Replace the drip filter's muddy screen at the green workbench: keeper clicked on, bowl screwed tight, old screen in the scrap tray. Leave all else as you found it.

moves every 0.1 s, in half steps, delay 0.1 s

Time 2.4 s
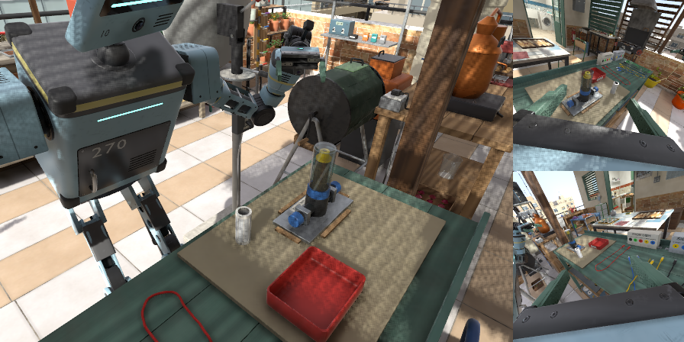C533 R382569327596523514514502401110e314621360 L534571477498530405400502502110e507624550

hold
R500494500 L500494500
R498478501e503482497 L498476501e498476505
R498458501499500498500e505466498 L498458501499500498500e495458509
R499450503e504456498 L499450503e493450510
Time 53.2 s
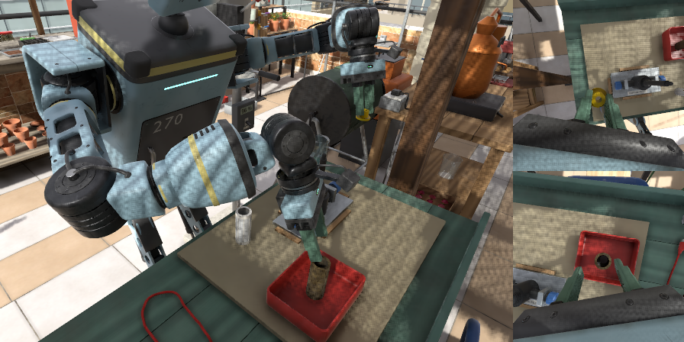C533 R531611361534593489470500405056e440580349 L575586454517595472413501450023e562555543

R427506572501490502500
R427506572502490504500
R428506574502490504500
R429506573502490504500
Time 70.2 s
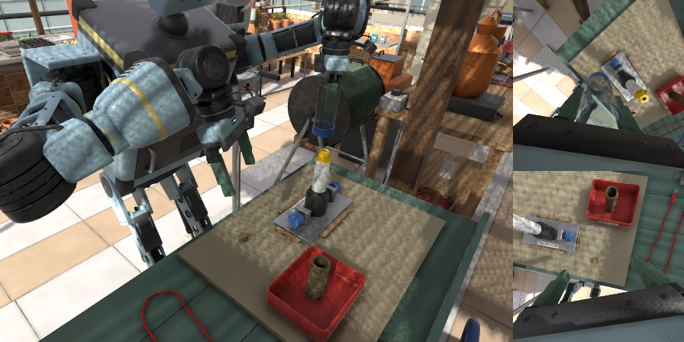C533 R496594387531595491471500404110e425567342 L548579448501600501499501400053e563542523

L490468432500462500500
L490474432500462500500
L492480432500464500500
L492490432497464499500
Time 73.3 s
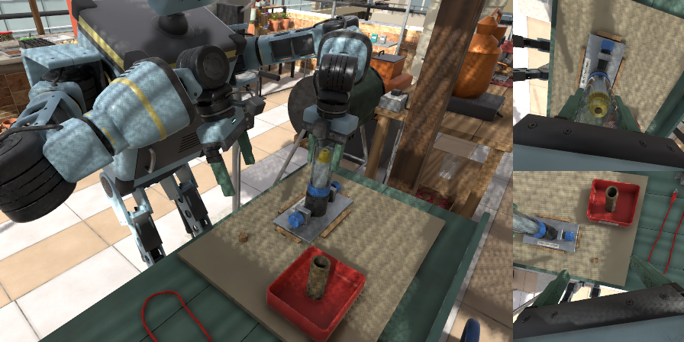C533 R496594387531595491471500404110e425567342 L544605419501600501578500437053e560545494

L501504497500606500500
L501504497500608500500e502508499
L501504497500608500500
L501504497500610500500
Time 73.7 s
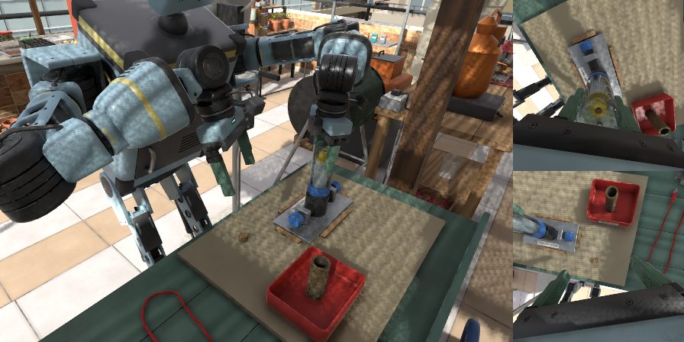C533 R495594387531595491471500404110e425567342 L544605419501600501518501402053e561548494

L501504497500610500500
L501504497500610500500
L501504497500608500500
L501502497500608500500e501508497
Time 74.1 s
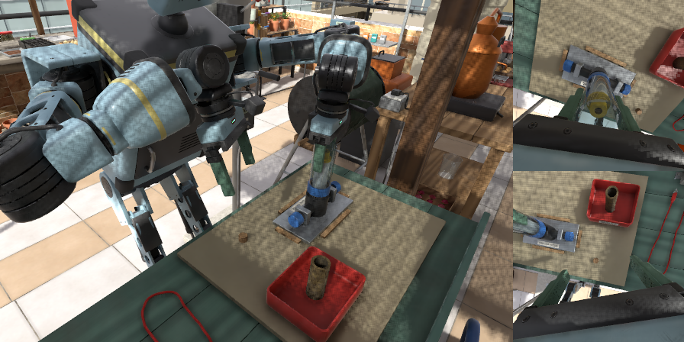C533 R496594387531595491471500404110e425566342 L544605419501600501441501419053e562551494

L501502497500610500500
L501502497500610500500
L501502497500610500500
L501502497500608500500e500508496
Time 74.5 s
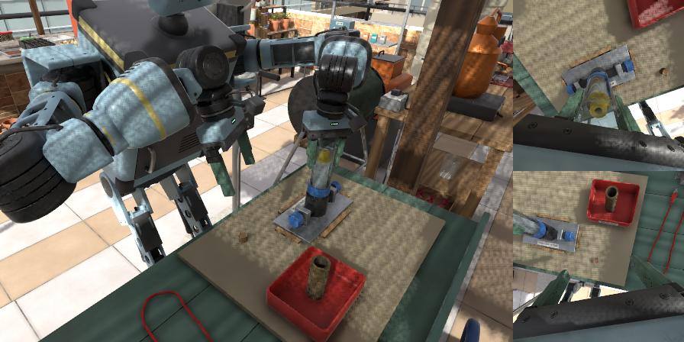C533 R496594387531595491471500404110e425567342 L544605419501600501400501497053e562554493

L501502497500608500500
L501502497500610500500
L501502497500610500500e499508494
L501502497500608500500
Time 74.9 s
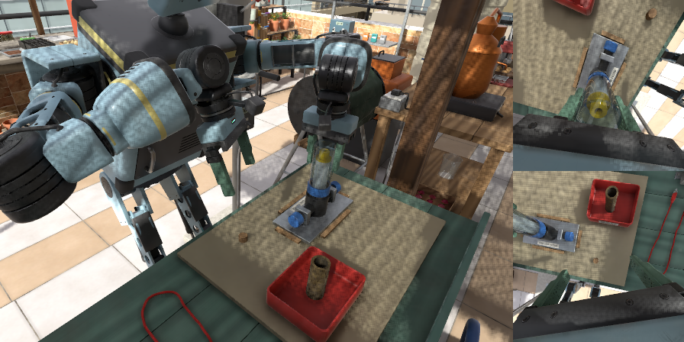C533 R496594387531595491471500404110e425567342 L544605419501600501422500563053e562555493

L501502497500608500500
L501502497500610500500e500502500
L501502497500610500500
L501502497500610500500
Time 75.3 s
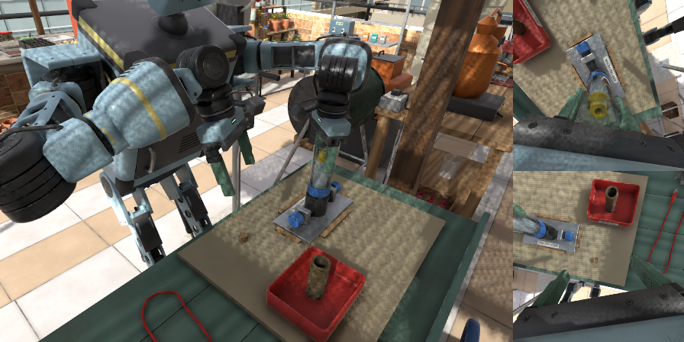C533 R496594387531595491471500404110e425566342 L544605419501600501492499600053e562557493

L501502497500608500500
L501502497500608500500
L501502497500610500500
L501502497500610500500e500500500
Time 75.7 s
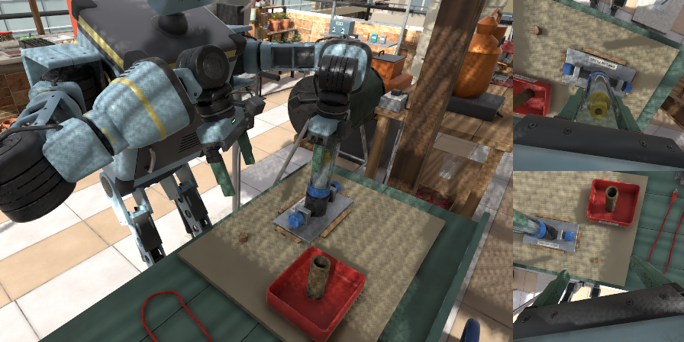C533 R496594387531595491471500404110e425566342 L544606419501600501566499575053e563558493

L501502497500608500500
L501502497500602500500
L501502497500564500500
L501502497500524500500
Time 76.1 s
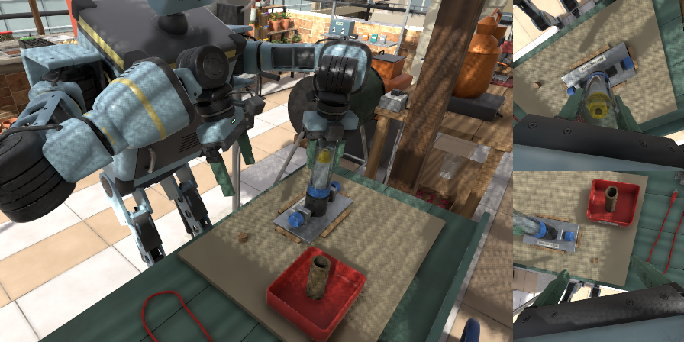C533 R495594387531595491471500404110e425566342 L544606419501600501600499506053e563559493

hold
hold
L501502497500500500511
hold
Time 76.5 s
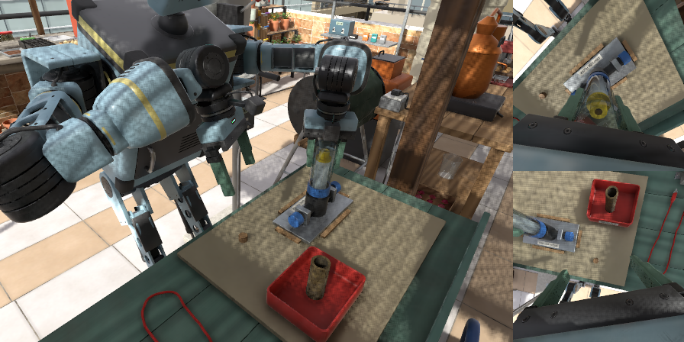C533 R496594387531595491471500404110e425566342 L544606419501600501600499495053e563560493

hold
hold
L500500500500494500500
L500500500500454500500
